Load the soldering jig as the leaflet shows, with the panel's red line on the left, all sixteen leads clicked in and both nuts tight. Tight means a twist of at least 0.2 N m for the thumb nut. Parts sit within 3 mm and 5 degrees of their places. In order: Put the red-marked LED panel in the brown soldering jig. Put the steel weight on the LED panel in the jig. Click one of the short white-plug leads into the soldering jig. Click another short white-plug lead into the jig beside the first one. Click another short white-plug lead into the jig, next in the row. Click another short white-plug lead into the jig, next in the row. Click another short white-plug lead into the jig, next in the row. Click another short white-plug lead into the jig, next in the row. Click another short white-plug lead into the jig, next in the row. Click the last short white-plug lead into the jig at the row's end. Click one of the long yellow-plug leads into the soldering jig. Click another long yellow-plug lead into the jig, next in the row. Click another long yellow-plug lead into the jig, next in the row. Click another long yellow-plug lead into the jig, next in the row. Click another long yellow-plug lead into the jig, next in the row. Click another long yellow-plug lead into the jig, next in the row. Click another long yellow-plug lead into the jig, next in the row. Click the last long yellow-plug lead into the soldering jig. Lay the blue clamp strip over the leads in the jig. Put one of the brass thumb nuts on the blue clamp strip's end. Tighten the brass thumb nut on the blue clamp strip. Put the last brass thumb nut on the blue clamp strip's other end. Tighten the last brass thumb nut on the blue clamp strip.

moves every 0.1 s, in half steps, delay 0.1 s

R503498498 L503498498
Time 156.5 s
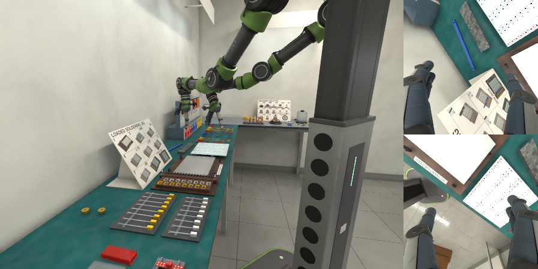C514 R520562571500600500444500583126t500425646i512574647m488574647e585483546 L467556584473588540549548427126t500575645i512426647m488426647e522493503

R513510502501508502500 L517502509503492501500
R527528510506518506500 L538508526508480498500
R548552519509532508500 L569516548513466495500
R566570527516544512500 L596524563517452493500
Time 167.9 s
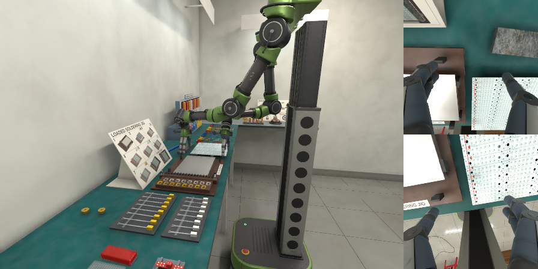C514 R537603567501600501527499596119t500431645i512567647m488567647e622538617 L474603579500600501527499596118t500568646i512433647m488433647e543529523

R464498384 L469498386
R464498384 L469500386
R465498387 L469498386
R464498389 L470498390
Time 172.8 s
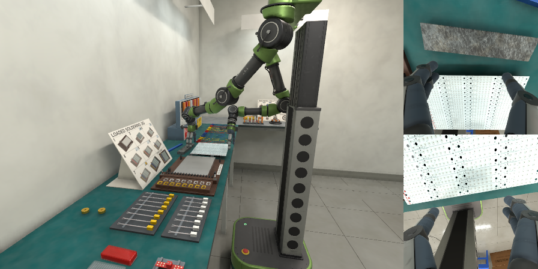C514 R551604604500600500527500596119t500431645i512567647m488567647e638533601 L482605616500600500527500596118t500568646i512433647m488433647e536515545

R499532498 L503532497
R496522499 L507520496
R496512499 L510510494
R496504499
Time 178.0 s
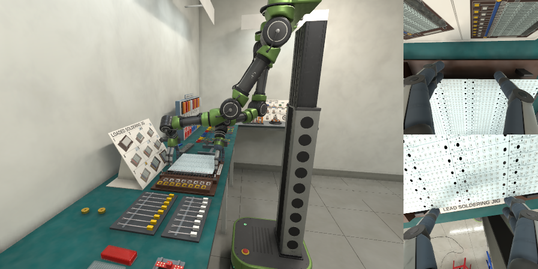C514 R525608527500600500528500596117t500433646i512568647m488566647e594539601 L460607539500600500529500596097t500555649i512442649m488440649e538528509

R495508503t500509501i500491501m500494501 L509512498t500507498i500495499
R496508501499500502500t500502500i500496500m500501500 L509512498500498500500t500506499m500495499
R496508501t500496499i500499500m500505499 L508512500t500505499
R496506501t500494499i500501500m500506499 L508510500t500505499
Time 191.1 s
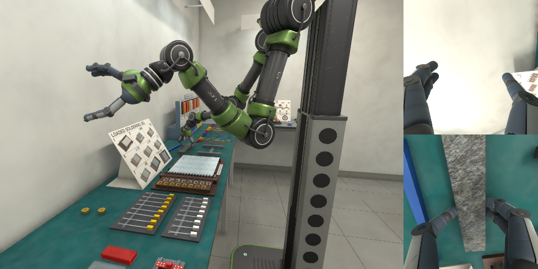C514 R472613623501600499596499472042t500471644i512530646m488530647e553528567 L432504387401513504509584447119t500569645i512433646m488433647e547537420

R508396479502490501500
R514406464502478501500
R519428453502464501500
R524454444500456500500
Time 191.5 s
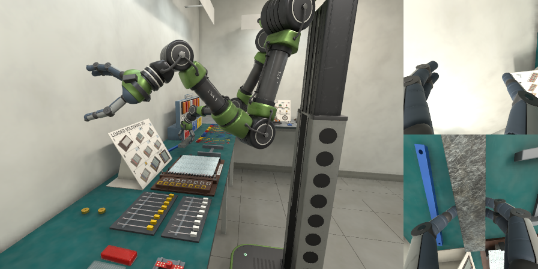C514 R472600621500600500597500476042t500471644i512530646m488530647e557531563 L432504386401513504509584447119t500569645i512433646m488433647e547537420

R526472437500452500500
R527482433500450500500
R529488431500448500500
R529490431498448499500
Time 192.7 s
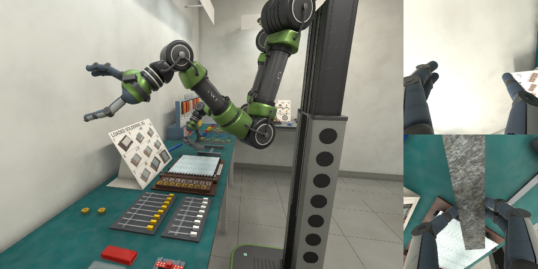C514 R485596589500600501583499556042t500471644i512530646m488530647e572538550 L432504386401513504509584447119t500569645i512433646m488433647e547537420

R531488432500448500500
R531488432500448500500
R531490432500450500500
R531490432498450499500
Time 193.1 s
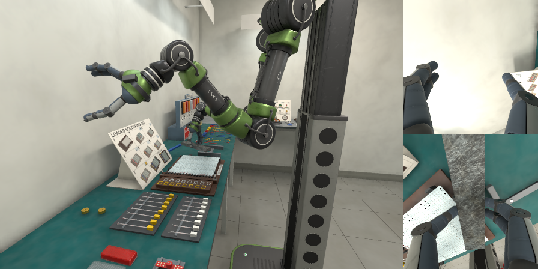C514 R490596578500600501563499577042t500471644i512530646m488530647e576539547 L432504386401513504509584447119t500569645i512433646m488433647e547537420

R529490431498450499500
R528492435498450499500
R526496443500452500500
R524504451500456500500
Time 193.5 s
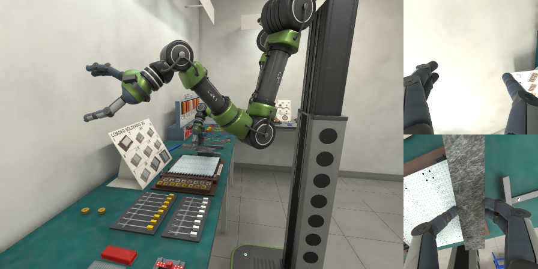C514 R494596567500600501539500592042t500471644i512530646m488530647e579540544 L432504386401513504509584447119t500569645i512433646m488433647e547537420

R519518462500470500500
R514528471
R509524482
R507510491500498500500
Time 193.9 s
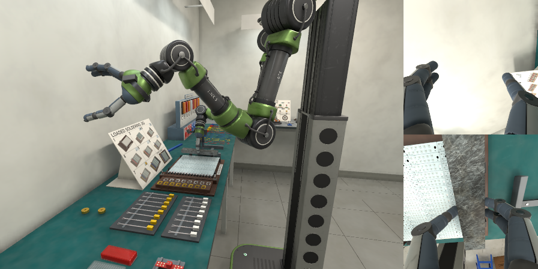C514 R497600560500600501520499598042t500471644i512530646m488530647e581540542 L432504386401513504509584447119t500569645i512433646m488433647e547537420

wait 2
R502488499
hold
R502492499
R502500499
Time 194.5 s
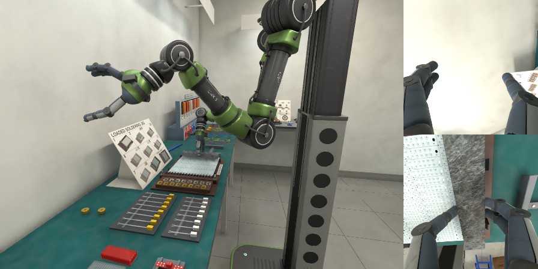C514 R498603559500600501519499598042t500471644i512530646m488530647e581540542 L432504386401513504509584447119t500569645i512433646m488433647e547537420

R502506499
R502508499
R502504501
R500502500
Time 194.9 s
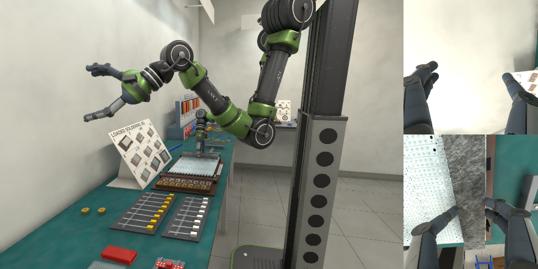C514 R498605559500600501519499598042t500471644i512530646m488530647e581540542 L432504386401513504509584447119t500569645i512433646m488433647e547537420

R500500500
R502500499
R502502499
hold
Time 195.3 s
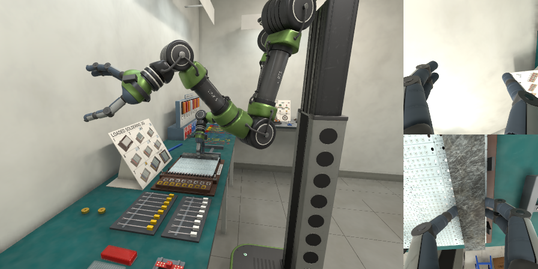C514 R498606559500600501519499598042t500471644i512530646m488530647e580540542 L433504386401513504509584447119t500569645i512433646m488433647e547537420

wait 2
Li500499500
Lt500502500i500497500m500498500
Lt500504500i500495500m500496500
Lt500506500i500494500m500495500
Lm500496500
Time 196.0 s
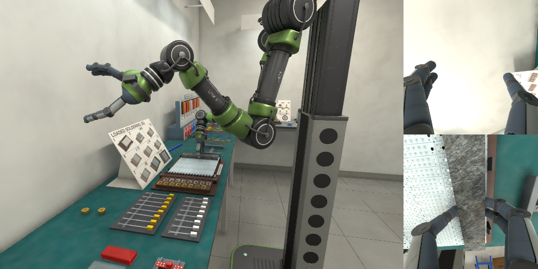C514 R498607559500600501519499598042t500471644i512530646m488530647e580540542 L432504386401513504509584447125t500572645i512429646m488429646e547537420

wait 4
R502490501500500500500
hold
hold
hold
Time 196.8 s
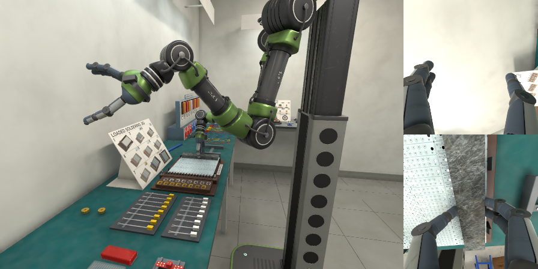C514 R498606559500600502519498598042t500471644i512530646m488530647e580540542 L432505386401513504509584447126t500575645i512426646m488426646e547537420

R502488499
hold
R502488501500500500500
R502490501
R502488499
hold
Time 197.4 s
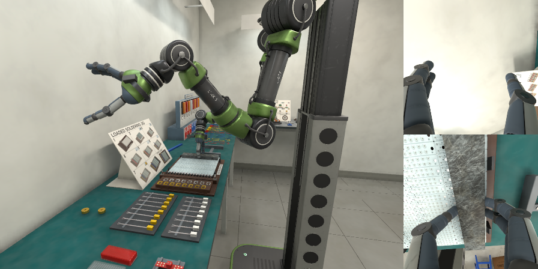C514 R498606559501600502519498598042t500471644i512530646m488530647e580540542 L432504386401513504509584447126t500575645i512426646m488426646e547537420

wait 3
R502498501t500521493i500483496m500482495
Rt500504499i500497499m500497499
Rt500499500i500501500m500501500
Rt500498500i500502500m500502500
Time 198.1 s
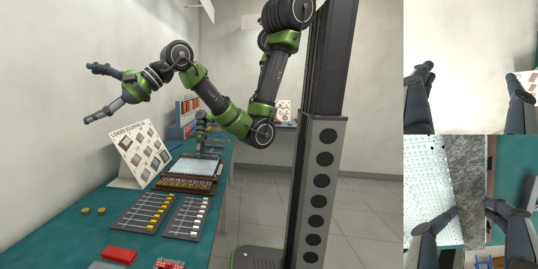C514 R498606559500600502519498598044t500470644i512531646m488531647e581540542 L432504386401513504509584447126t500575645i512426646m488426646e547537420

Rt500497500i500503500m500503500
Rt500494500i500506500m500506500
Rt500492500i500507500m500507500
Rt500494501i500505500m500505500
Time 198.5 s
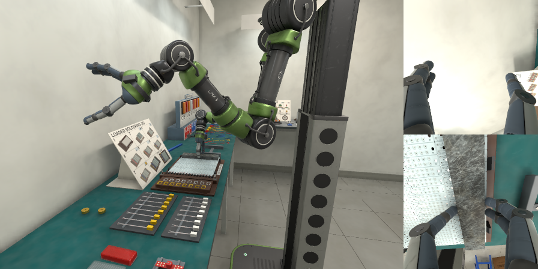C514 R498606559500600502519498598051t500466645i512534646m488534647e580540542 L432504386401513504509584447126t500575645i512426646m488426646e547537420

Ri500502500
hold
L503500503498502499500t500493500i500508500m500507500
R502498501498500501500 L504504509491510495500t500488500i500513500m500513500
R501490502 L506510516481516493500t500488500i500512500m500512500
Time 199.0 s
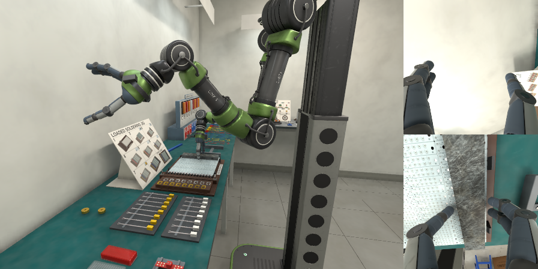C514 R498606559500600502519498598062t500460646i512539646m488539647e580540542 L432504386401513504509584447126t500573646i512428647m488428647e547537420

R501470502 L507514521474524489500t500489500i500512500m500511500
R500452506500502500500 L511518522468528487500t500489500i500512500m500511500
R497440518504506501500 L511520520469530485500t500489500i500512500m500512500
R493438540510514501500 L512520518471528486500t500489500i500512500m500511500
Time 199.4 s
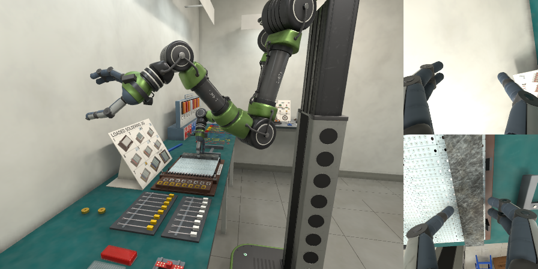C514 R498603559500600501520499598062t500460646i512539646m488539647e581540542 L433507389403520513507577436097t500558646i512445647m488444647e547537420

R489434570518526503500 L510516515474524489500t500489500i500512500m500512500
R486428596526540505500 L509512511481518493500t500489500i500512500m500512500
R484420618531550507500 L507506506489510495500t500489500i500512500m500512500
R489412630533554509500 Lt500488500i500512500m500512500
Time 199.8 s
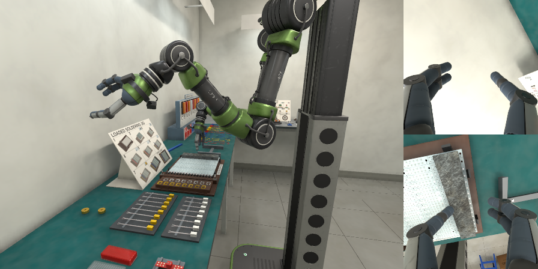C514 R496592569499600509531492595062t500460646i512539646m488539647e580540543 L434510392407529523501565424069t500544646i512459647m488458647e547537420

R495406633535556510500 Lt500488500i500512500m500512500
R505402632534558511500 Lt500488500i500512500m500512500
R512398630534560513500 Lt500487500i500512500m500512500
R519394626533560515500 Lt500487500i500511500m500512500
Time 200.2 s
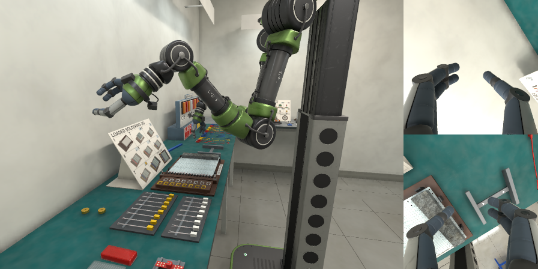C514 R495578590500596527559478578062t500460646i512539646m488539647e578539546 L435511392408531525501564423040t500530646i512473647m488472647e547537420

R529390622531560517500 Lt500492498i500506499m500506499
R536388618530560519500 Lt500497500i500502500m500502500
R544384612530560521500 Lt500492497i500506498m500506498
R549384607529560522500 Lt500482493i500514495m500514495
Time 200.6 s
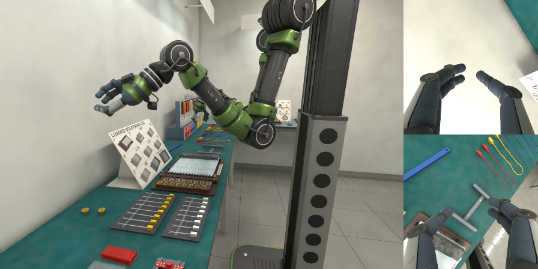C514 R498560611503590543583474549062t500460646i512539646m488539647e575539549 L435511392408531524501564423019t500519645i512483646m488482646e547537420

R557384601529560524500 Lt500498500i500502500m500502500
R560386591527556524500 Lt500506503i500496502m500497502
R559396578525550523500 Li500493503
R555410563521544520500
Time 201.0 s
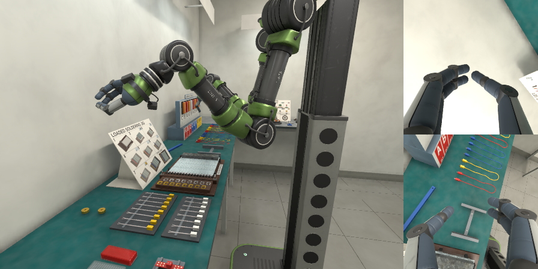C514 R507541628508584554597481514062t500460646i512539646m488539647e574538553 L435511392408531524501564423008t500512644i512488645m488487646e547537420

R546428550518536517500
R534446534513526512500
R521468520509514507500
hold
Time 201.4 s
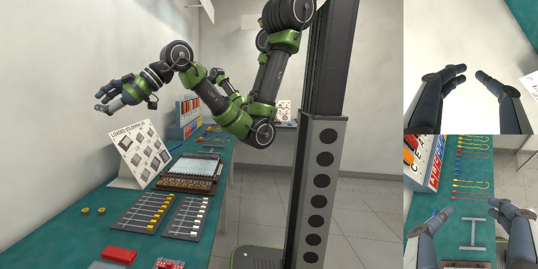C514 R515528638512579560599492491062t500460646i512539646m488539647e573537555 L435511392408531524501564423016t500517646i512484647m488485647e547537420

R504496501502502501500
hold
hold
hold
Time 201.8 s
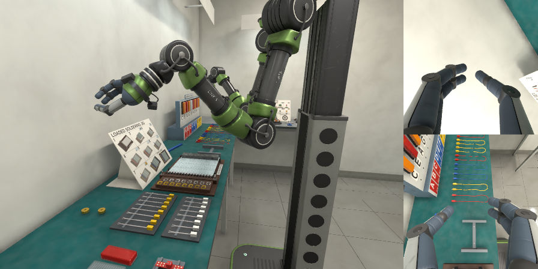C514 R516526639513578561599493488062t500460646i512539646m488539647e572537556 L435511392408531524501564423016t500517646i512484647m488485647e547537420

hold
L502498501
R502498501
hold
L504498501
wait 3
B498502500
B491510499
